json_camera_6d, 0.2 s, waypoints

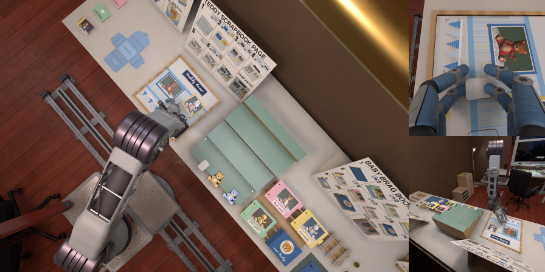R -190 -148 1171, -31 -43 85, 77 -64 -4, 23, tips 18 -19 147, 18 19 147, -18 19 147, -18 -23 147. Base. Camera 1192, -1 -6 -100
{"arm": {"position": [-0.190, -0.148, 1.171], "rotation": [-0.556, -0.639, -0.531, 0.771, -0.636, -0.042], "gripper": 0.023, "thumb": [0.018, -0.019, 0.147], "index": [0.018, 0.019, 0.147], "middle": [-0.018, 0.019, 0.147], "ring": [-0.018, -0.023, 0.147]}, "base": [0.000, 0.000, 0.000]}

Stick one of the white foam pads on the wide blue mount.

{"arm": {"position": [-0.188, -0.149, 1.175], "rotation": [-0.501, -0.690, -0.523, 0.767, -0.634, 0.100], "gripper": 0.023, "thumb": [0.018, -0.019, 0.147], "index": [0.018, 0.019, 0.147], "middle": [-0.018, 0.019, 0.147], "ring": [-0.018, -0.020, 0.147]}, "base": [0.000, 0.000, 0.000]}
